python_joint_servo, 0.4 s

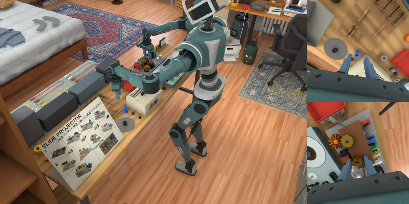R joints 77 21 -87 76 -101 85 -25, 526 -88 95, 0 1 -100, 98 -18 0, 36. L joints 94 84 -101 101 89 -82 -135, 389 467 150, 0 0 -100, 46 -89 0, 37. Torso joints 444. Base. Camera -457 1410 1201, 39 -63 -67, -85 -52 -1
right.servo_j([1.340, 0.372, -1.520, 1.330, -1.768, 1.478, -0.434])
right.gripper.move(0.036)
left.servo_j([1.637, 1.474, -1.771, 1.771, 1.556, -1.439, -2.364])
left.gripper.move(0.037)
torso.move(0.444)
base.move(0.000, 0.000, 0.000)

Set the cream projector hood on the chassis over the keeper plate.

right.servo_j([1.356, 0.381, -1.511, 1.350, -1.757, 1.498, -0.422])
right.gripper.move(0.043)
left.servo_j([1.636, 1.478, -1.769, 1.783, 1.554, -1.440, -2.321])
